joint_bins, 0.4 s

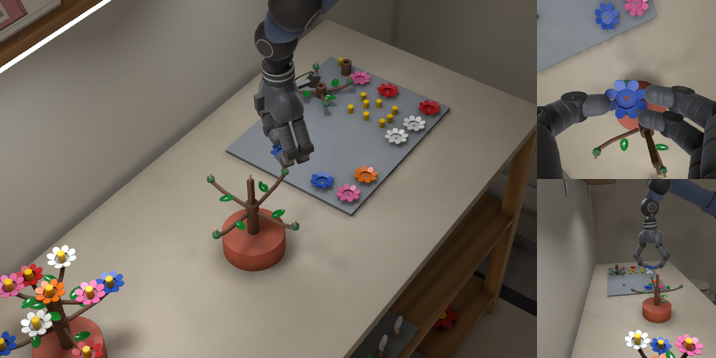R joints 119 20 -115 98 -71 27 29, 772 -30 189, -4 2 -100, -73 68 4, 32, tips 0 -29 160, 15 28 161, -15 24 161. Torso joints 551. Base. Camera 306 1153 1390, 27 -65 -71, -93 -36 -3

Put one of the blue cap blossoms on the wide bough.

125 122 128 121 129 128 127 30 128 128 128 128 128 128 128 128 128 129 128 128 128
